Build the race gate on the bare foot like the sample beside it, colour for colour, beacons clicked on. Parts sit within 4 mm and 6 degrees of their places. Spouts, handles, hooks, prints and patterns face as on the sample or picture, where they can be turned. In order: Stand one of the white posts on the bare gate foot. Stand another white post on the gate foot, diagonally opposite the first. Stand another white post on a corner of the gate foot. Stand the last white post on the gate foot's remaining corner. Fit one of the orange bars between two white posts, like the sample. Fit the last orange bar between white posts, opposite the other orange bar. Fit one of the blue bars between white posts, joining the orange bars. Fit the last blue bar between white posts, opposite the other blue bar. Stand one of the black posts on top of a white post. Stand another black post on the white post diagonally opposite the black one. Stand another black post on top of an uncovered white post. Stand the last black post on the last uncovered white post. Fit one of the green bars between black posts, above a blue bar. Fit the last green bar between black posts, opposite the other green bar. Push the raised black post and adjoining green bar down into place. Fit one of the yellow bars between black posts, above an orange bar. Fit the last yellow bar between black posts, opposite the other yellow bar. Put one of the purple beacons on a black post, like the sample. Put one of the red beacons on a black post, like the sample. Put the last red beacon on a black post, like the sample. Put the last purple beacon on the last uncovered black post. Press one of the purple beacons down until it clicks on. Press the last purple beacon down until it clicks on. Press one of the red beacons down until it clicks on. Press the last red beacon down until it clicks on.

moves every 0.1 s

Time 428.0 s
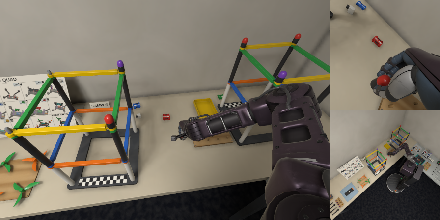C547 R519654355499600501487499599014t513524605i520551605m505551605r492533550l482533545e571566315 E477547

R489442495499497499500t501518494i498492497m500491496l500501498e514467497
R487442494500496500500t501517494e511471496
R484442493500496500500r500501499e510472496
R481444492500495500500l500501499
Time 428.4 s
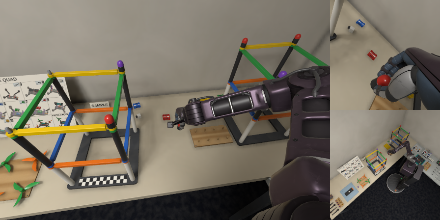C547 R513629353500600500481500598014t513524604i520551605m505551605r492534548l482534543e576554314 E477547

R477444491500494500500
R473446489500493500500e495473502
R470448487500492500500i499493497r499501499
R467451486499491499500
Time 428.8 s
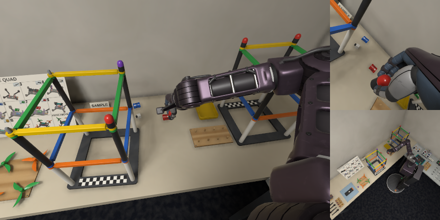C547 R503607348500600500472499596014t513524604i520551605m505551605r492535547l482535543e575544315 E477547

R465453486499490500500
R463454485500490500500
R461457484500490500500e476471506
R458458483500489500500
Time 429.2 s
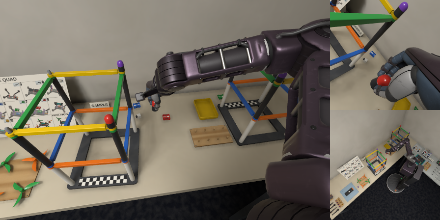C547 R488590343500600500459500591014t513525604i520551605m505551605r491535547l482535543e566534317 E477547

R456460483500489500500i499493498m499490495r500501500
R455463483500489500500
R453465483500488500500
R450469483500487500500e461479502
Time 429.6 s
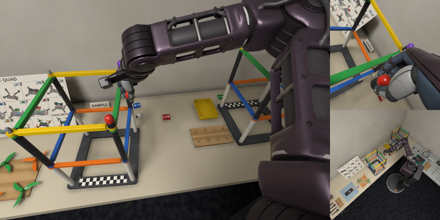C547 R471575337500600500445500583014t513525604i520551605m504551605r491536547l482535543e553524320 E477547

R448473484500487500500e459481501
R446479484500488501500e456486500
R444485484500488501500
R443491483500487500500
